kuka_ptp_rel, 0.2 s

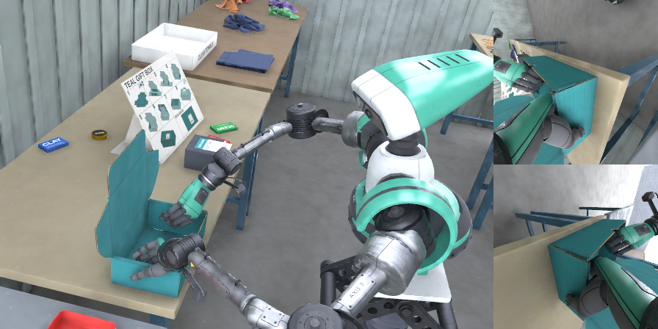R joints 83 38 -87 100 54 -44 -49, 601 -34 847, 77 -13 -63, -12 94 -33, 16, tips 17 30 123, 21 66 125, 4 57 123, -12 58 121, -27 82 109. L joints 65 59 -65 101 77 -43 -89, 608 205 841, 78 9 -62, 17 92 35, 4, tips 16 -35 124, 21 -56 125, 4 -51 121, -12 -53 122, -28 -54 110. Torso joints 203. Base. Camera 306 1053 1683, 8 -86 -50, -98 -17 12

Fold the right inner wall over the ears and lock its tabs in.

R: GRIP(0.4)
R: SET_thumb({thumb_x -0.1, thumb_y 1.2, thumb_z -0.5})
L: GRIP(0.1)
L: SET_index({index_x -1.0, index_y 1.4, index_z -1.4})
